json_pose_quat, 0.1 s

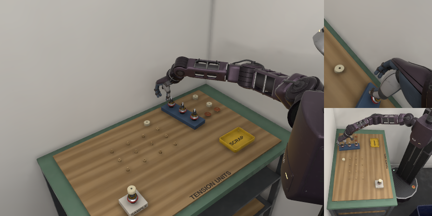R 552 -506 112, -1 0 -100, 86 -51 0, 34, tips 12 16 105, 20 63 106, 6 62 105, -9 34 53, -19 34 48. Base. Camera 292 563 837, 20 -79 -58, -97 -23 -2
{"arm": {"position": [0.552, -0.506, 0.112], "rotation": [0.001, -0.870, -0.493, 0.003], "gripper": 0.034, "thumb": [0.012, 0.016, 0.105], "index": [0.020, 0.063, 0.106], "middle": [0.006, 0.062, 0.105], "ring": [-0.009, 0.034, 0.053], "little": [-0.019, 0.034, 0.048]}, "base": [0.000, 0.000, 0.000]}

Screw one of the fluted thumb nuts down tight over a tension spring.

{"arm": {"position": [0.581, -0.464, 0.093], "rotation": [0.001, -0.855, -0.519, 0.003], "index": [0.020, 0.063, 0.105], "ring": [-0.009, 0.034, 0.055], "little": [-0.018, 0.034, 0.049]}}
